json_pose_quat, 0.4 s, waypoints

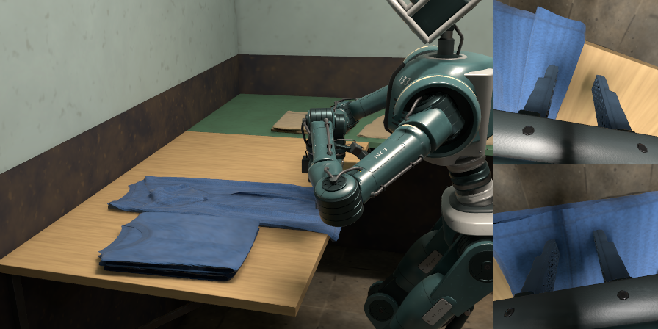R 300 -30 831, 1 1 -100, -2 100 1, 40. L 308 155 898, 0 -9 -100, -3 100 -9, 40. Base. Camera 118 1576 1489, 24 -91 -33, -97 -25 -3
{"right": {"position": [0.300, -0.030, 0.831], "rotation": [0.006, -0.012, 1.000, 0.004], "gripper": 0.040}, "left": {"position": [0.308, 0.155, 0.898], "rotation": [0.001, -0.014, 0.999, -0.047], "gripper": 0.040}, "base": [0.000, 0.000, 0.000]}

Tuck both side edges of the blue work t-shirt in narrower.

{"right": {"position": [0.299, -0.041, 0.864], "rotation": [0.007, -0.055, 0.998, 0.009], "gripper": 0.043}}
